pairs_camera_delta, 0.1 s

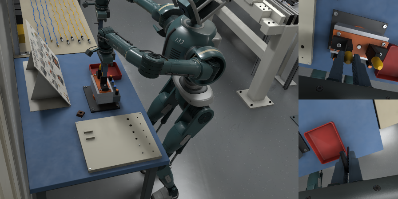R -267 -383 1840, -14 75 65, -21 -66 72, 5. L -217 -130 1622, -14 75 64, -35 -65 68, 17. Base. Camera 1155, 13 -75 -65

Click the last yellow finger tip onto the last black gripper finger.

R: position x=-1 y=+0 z=+0 rotation rx=+0.0 ry=+0.0 rz=+0.0 grip=-5 | L: position x=-2 y=+9 z=+8 rotation rx=-0.1 ry=+0.3 rz=-0.2 grip=-17 | base forward=+0 left=+0 turn_left=+0.0
